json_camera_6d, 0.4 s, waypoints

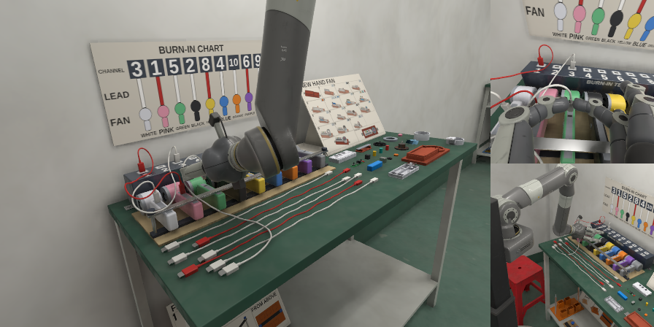R -105 7 712, -54 12 83, 78 -31 55, 4, tips 0 -17 158, 30 94 176, 0 11 161, -30 95 176. Base. Camera 341, -7 -94 -33
{"arm": {"position": [-0.105, 0.007, 0.712], "rotation": [-0.322, -0.944, -0.075, 0.778, -0.309, 0.547], "gripper": 0.004, "thumb": [0.000, -0.017, 0.158], "index": [0.030, 0.094, 0.176], "middle": [0.000, 0.011, 0.161], "ring": [-0.030, 0.095, 0.176]}, "base": [0.000, 0.000, 0.000]}

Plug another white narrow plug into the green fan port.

{"arm": {"position": [-0.105, 0.014, 0.715], "rotation": [-0.324, -0.943, -0.076, 0.777, -0.311, 0.548], "gripper": 0.000, "thumb": [0.000, -0.012, 0.156], "index": [0.030, 0.095, 0.176], "middle": [0.000, 0.004, 0.157], "ring": [-0.030, 0.094, 0.176]}, "base": [0.000, 0.000, 0.000]}
